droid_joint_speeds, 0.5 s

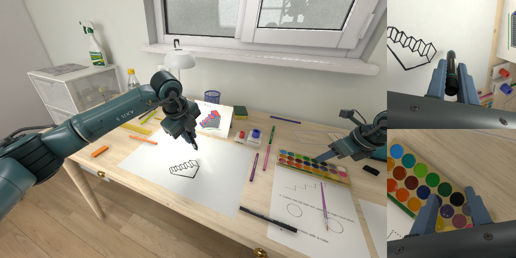R joints 39 64 -27 87 -106 79 -14, 527 -447 41, 39 15 -91, 38 -92 1, 40. L joints 77 19 -67 86 -111 86 107, 553 10 106, 28 -26 -92, 65 -66 38, 15. Torso joints 246. Base. Camera 118 0 441, 82 0 -57, 0 -100 0

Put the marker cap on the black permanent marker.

[0.21, 0.07, 0.03, -0.84, 0.25, 0.20, -1.14, 0.64, 0.00, 0.00, 0.00, 0.00, 0.00, 0.00, 0.00, 1.00, 0.000, 0.000, 0.000, 0.000]
